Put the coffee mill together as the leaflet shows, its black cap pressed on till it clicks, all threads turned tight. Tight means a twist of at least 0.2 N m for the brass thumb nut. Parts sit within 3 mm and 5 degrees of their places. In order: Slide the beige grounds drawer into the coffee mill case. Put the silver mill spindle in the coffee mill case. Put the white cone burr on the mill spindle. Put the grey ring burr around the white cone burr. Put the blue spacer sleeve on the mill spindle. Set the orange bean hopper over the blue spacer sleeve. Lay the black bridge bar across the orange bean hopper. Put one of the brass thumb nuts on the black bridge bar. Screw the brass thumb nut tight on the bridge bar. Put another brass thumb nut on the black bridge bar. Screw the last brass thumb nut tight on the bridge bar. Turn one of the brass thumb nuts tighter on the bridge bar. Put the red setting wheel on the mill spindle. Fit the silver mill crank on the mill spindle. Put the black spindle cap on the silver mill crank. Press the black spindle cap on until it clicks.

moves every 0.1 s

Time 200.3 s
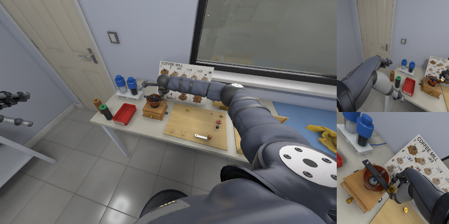C549 R490629396499600500493500600009t508530625i520564626m507545570r490542561l478541556e565575336 L383568313553565554550528418096t515512623i521394624m504394625r487393622l472396602e377595205 E476549

hold
Rt504506498i499494498
Rt501499500i499501500
Rt500495500i500505500
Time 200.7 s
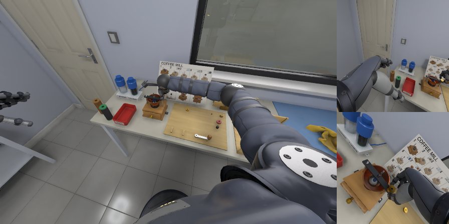C549 R490629396499600500493500600011t512529624i517565625m507545570r490542561l478541556e565575336 L383568313553565554550528418096t515512623i521394624m504394625r487393622l472396602e377595205 E476549

Rt501496500
Ri499503500
Rt502499500
Ri498500500
Rt499500500i501500500
Rt500499500i499500500m500500502r500499502l500499501
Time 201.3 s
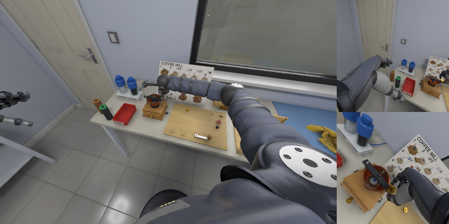C549 R490629396499600500493500600017t514525624i516569625m507545570r490542561l478541556e565575336 L383568313553565554550528418096t515512623i521394624m504394625r487393622l472396602e377595205 E476549

Rt501499500r500498504l501498503
Rm500499504
R506497500t501494500i500506500m500500502r500499503l501499503
R515491501500498500500
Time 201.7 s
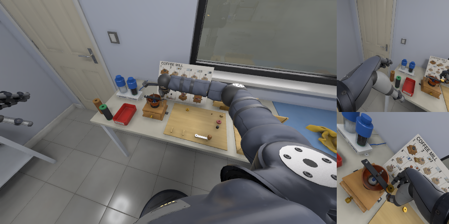C549 R492628396500600500493500600021t515522624i515572626m507544573r490540566l479539559e566574336 L383568313553565554550528418096t515512623i521394624m504394625r487393622l472396602e377595205 E476549

R528494502500497500500t500495500m500500501
R540509503500496500500
R547521503500495500500
R548524504500494500500e537499485
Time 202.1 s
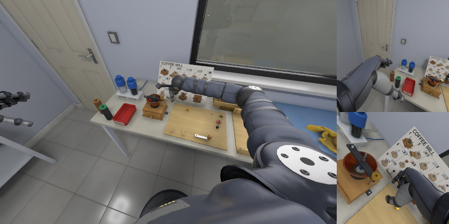C549 R509633397500600500486500599026t515519624i515575626m507544574r490540566l479539560e580574332 L383568313553565554550528418096t515512623i521394624m504394625r487393622l472396602e377595205 E476549

R548523504500494500500
R548523504500495500500
R548524503500495500500
R548524504500495500500
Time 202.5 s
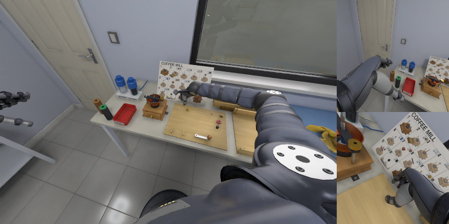C549 R530643399500600500478500598026t515519624i515575626m507544574r490540566l479539560e594574325 L383568313553565554550528418096t515512623i521394624m504394625r487393622l472396602e377595205 E476549

R538523503500496500500
R521520502
R507515500
R501509500
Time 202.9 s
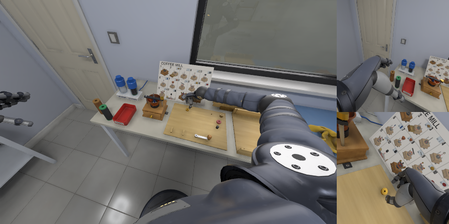C549 R538651399500600500475500597026t515519624i515575626m507544574r490540566l479539560e598575322 L383568313553565554550528418096t515512623i521394624m504394625r487393622l472396602e377595205 E476549

R500504500
hold
hold
hold
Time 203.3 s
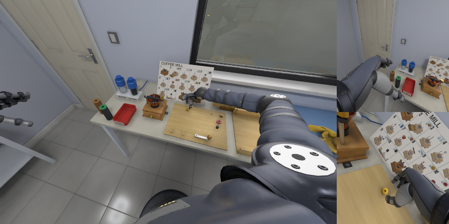C549 R538652399500600500475500597026t515519624i515575626m507544574r490540566l479539560e598576322 L383568313553565554550528418096t515512623i521394624m504394625r487393622l472396602e377595205 E476549

hold
R500508500
R501516500
R501518500
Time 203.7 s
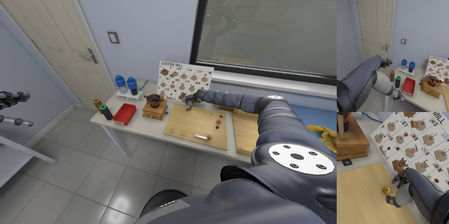C549 R539656400500600500475500597026t515519624i515575626m507544574r490540566l479539560e597577322 L383568313553565554550528418096t515512623i521394624m504394625r487393622l472396602e377595205 E476549

R500515500500499500500t500503500i500497500e495503503
R500513499t500505499i500495499r500500499l500500499
R500511500t500503500i500497500r499500500l500501500
R500510500t500504500i500497500
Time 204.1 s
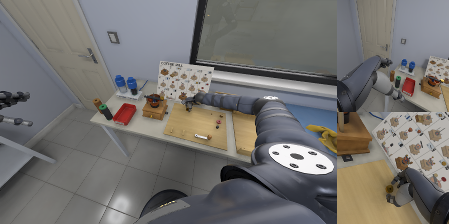C549 R539661399500600500474500597021t515522624i515572625m507544574r490540566l479539559e595579322 L383568313553565554550528418096t515512623i521394624m504394625r487393622l472396602e377595205 E476549

R500507500t500498500i500501500l500500501
Rt500499500
Ri500501500r501500500
Rt500504500i499497500
hold
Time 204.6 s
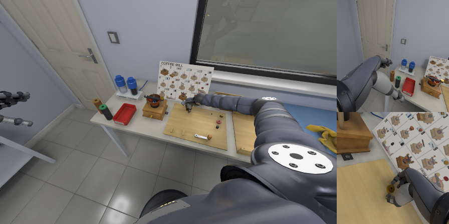C549 R539663400500600500474500597021t515522624i515572625m507544574r490540566l478539560e594580322 L383568313553565554550528418096t515512623i521394624m504394625r487393622l472396602e377595205 E476549

R500500500t500504500i500496500
Rt500504500i500496500
Ri500496500
Rt500503500i500495500
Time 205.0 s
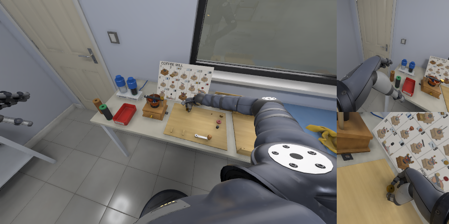C549 R539663400500600500474500597013t515527624i515567625m507544574r490540566l479539560e594580322 L383568313553565554550528418096t515512623i521394624m504394625r487393622l472396602e377595205 E476549

Rt500503500i500495500
Rt500501500i501495500
Rt500503499i501496499l500500499
Rt500507498i501493498m500500498r500500498l500500497
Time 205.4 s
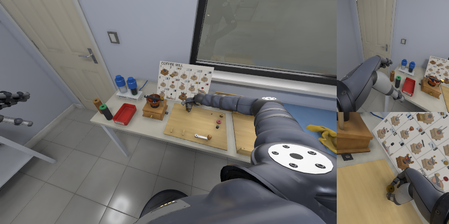C549 R539663400500600500474500597012t515527624i515565626m507544574r490540566l479539560e594580323 L383568313553565554550528418096t515512623i521394624m504394625r487393622l472396602e377595205 E476549

Rt501512497i501490497m500500497r500500497l501500497
hold
Rt502512497i502490497m500500497r500500497l501501497
Ri502489497m500500497r500500497
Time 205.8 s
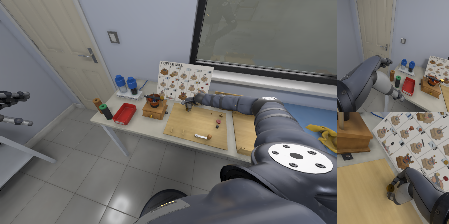C549 R539663400500600500474500597010t515529624i515564625m507544571r491540563l479539557e594580323 L383568313553565554550528418096t515512623i521394624m504394625r487393622l472396602e377595205 E476549

Rm500500497
Rm500500497r500500497l500500498
hold
R500498500m500500497r499500497l500500498
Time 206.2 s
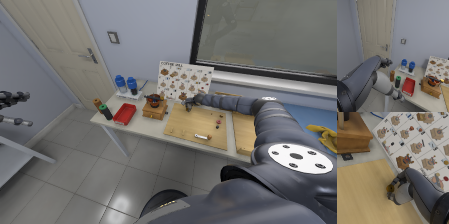C549 R539663400500600500474500597010t515529624i516564625m507544567r491540559l479540554e594580322 L383568313553565554550528418096t515512623i521394624m504394625r487393622l472396602e377595205 E476549

R499489500
R497477500m500500497r500501498l500501498
R488469501
R478464501
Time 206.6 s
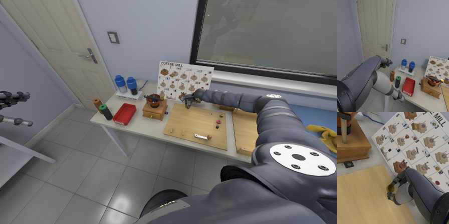C549 R535652400500600500474500597010t515529624i516564625m507544564r491541557l479541552e596577323 L383568313553565554550528418096t515512623i521394624m504394625r487393622l472396602e376595205 E476549

R469463501m500501499r499501499l500501499
R464462502
R462461503e482490514
R463462502r500502499e480489515
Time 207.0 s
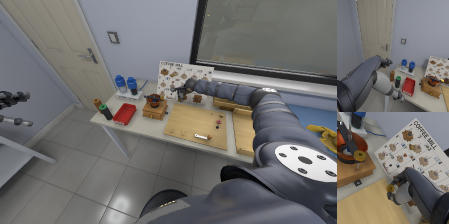C549 R520636401500600500474500597010t515529624i516564625m507545563r490542556l478542551e590573327 L383568313553565554550528418096t515512623i521394624m504394625r487393622l472396602e377595205 E476549

R463462502e479489514
R463462502
R464461502
R463462502
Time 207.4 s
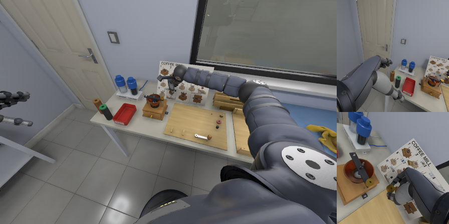C549 R504619401500600500475500597010t515529624i516564625m507545563r490543556l478542551e580569334 L383568313553565554550528418096t515512623i521394624m504394625r487393622l472396602e377595205 E476549

R461464502
R459468502
R455477503500499500500
R452489503e455492509
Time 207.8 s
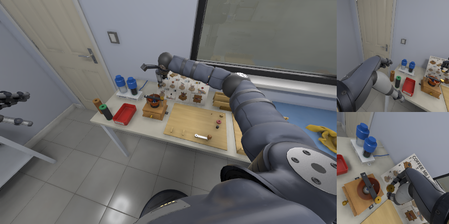C549 R485607403500600500474500596010t515529624i516564625m507545563r490543556l478542551e564564339 L383568313553565554550528418096t515512623i521394624m504394625r487393622l472396602e377595205 E476549

R453507502
R456523502
R459533502
R464535503501500500500
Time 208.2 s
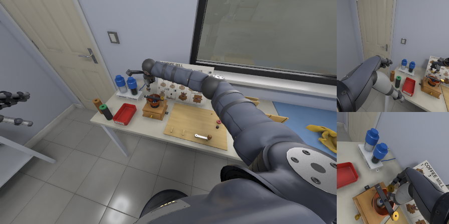C549 R465617404500600499474501596010t515529624i516564625m507545563r490543556l478542551e545567339 L383568313553565554550528418096t515512623i521394624m504394625r487393622l472396602e377595205 E476549

R478529501
R491519500
R499511501
R500506500t503511497
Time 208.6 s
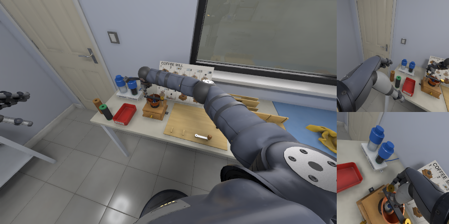C549 R461625404500600500474500596010t515529624i516564625m507545563r490543556l478542551e537571338 L383568313553565554550528418096t515512623i521394624m504394625r487393622l472396602e377595205 E476549

hold
hold
hold
hold
hold
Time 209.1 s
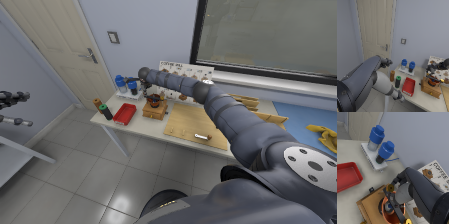C549 R461625404500600500474500596010t517529624i516564625m507545563r490543556l478542551e537571338 L383568313553565554550528418096t515512623i521394624m504394625r487393622l472396602e377595205 E476549

hold
R501502500
R502504499
R502504499t500511497
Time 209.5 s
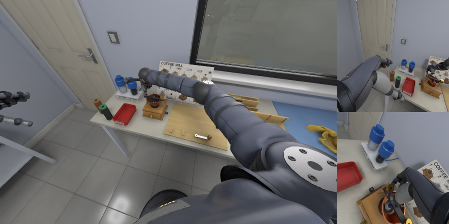C549 R462626404500600500474500596010t517529624i516564625m507545563r490543556l478542551e537572338 L383568313553565554550528418096t515512623i521394624m504394625r487393622l472396602e377595205 E476549

R501503500
R500503500
R499503499
hold
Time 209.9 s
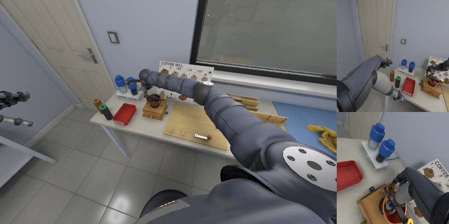C549 R462628404500600500474500596010t516529624i516564625m507545563r490543556l478542551e537573337 L383568313553565554550528418096t515512623i521394624m504394625r487393622l472396602e377595205 E476549

R500501500
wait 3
Rt500508498i501492498m500500501
Rt500499500i500501500m500500502r500499501l500500501
Rt500495500i500505500r500499502l500499502
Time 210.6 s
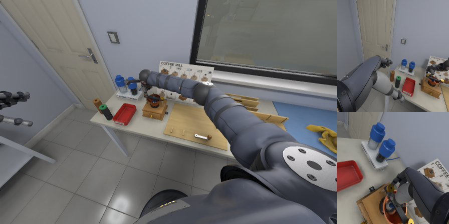C549 R462628404500600500474500596011t516529624i515565625m507545564r490543556l478542551e537573337 L383568313553565554550528418096t515512623i521394624m504394625r487393622l472396602e377595205 E476549

Rt496496500i504504500m500500503r500499503
Rt490499500i509501500l501499502
Rt486504500i514496500m500500502r500500502l501500502
Rt487507500i513493500m500500502
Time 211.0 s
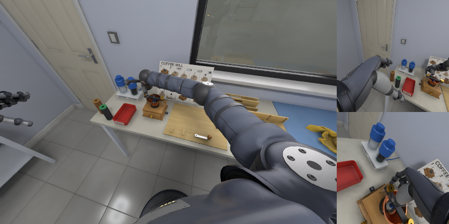C549 R462628404500600500474500596015t507526624i524567626m507545567r490542559l478541553e537573337 L383568313553565554550528418096t515512623i521394624m504394625r487393622l472396602e377595205 E476549

Rt494508500i507492500r500500501
Rt502510500i499491499r500500501l500500501
Rt507511499i494489498m500500501r500500501
Rt509507499
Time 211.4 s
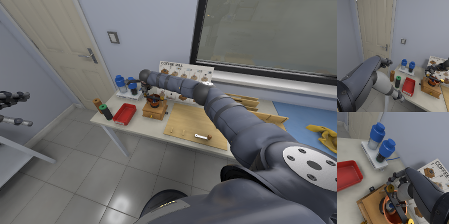C549 R462628404500600500474500596002t502536624i530560626m507545568r490542560l478541555e537573337 L383568313553565554550528418096t515512623i521394624m504394625r487393622l472396602e377595205 E476549

Ri495492497r500500501
Rt508505499i494493497m500500501
Rt509505499i494493497
Rt510505498i493493497l501500501
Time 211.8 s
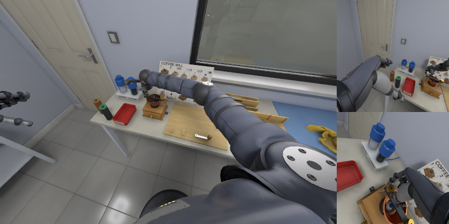C549 R462628404500600500474500596004t505534624i527561626m507545569r490542561l478541555e537573337 L383568313553565554550528418096t515512623i521394624m504394625r487393622l472396602e377595205 E476549

Rt511506498i493493497
Rt512507498i493492497
Ri494491497
Rt509509497i496490497
